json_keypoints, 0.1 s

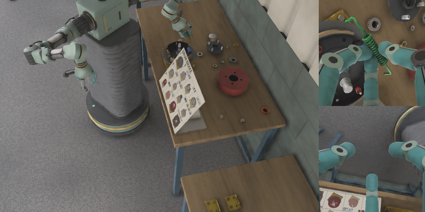R 380 -450 271, 0 0 -100, -64 77 0, 50, tips 0 -33 147, 29 16 147, -28 17 147. L 452 307 187, 29 43 -85, 48 71 52, 6, tips 0 18 147, 6 -5 146, -5 -5 146. Base. Camera 1405 -999 1518, -41 45 -80, 74 67 0
{"right": {"points": [379.4, -450.1, 391.4, 402.0, -477.2, 271.5, 357.1, -423.7, 271.3], "thumb": [0.0, -32.8, 146.7], "index": [28.6, 16.4, 146.8], "middle": [-28.5, 16.8, 146.9]}, "left": {"points": [417.0, 255.0, 289.1, 458.2, 316.2, 193.5, 445.7, 297.8, 179.9], "thumb": [0.0, 18.2, 147.3], "index": [6.1, -4.8, 146.1], "middle": [-5.4, -4.6, 146.5]}, "base": [0.0, 0.0, 0.000]}

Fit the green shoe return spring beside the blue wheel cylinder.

{"right": {"points": [379.6, -451.1, 391.0, 402.2, -478.2, 271.1, 357.1, -424.5, 271.0], "thumb": [0.0, -32.6, 146.7], "index": [28.3, 16.8, 146.9], "middle": [-28.0, 16.8, 146.9]}, "left": {"points": [432.7, 210.4, 255.2, 479.7, 277.1, 166.6, 470.7, 264.1, 154.3], "thumb": [0.0, 7.5, 142.8], "index": [-4.1, 1.9, 139.5], "middle": [4.8, 3.1, 139.3]}, "base": [-0.1, 0.1, 0.000]}
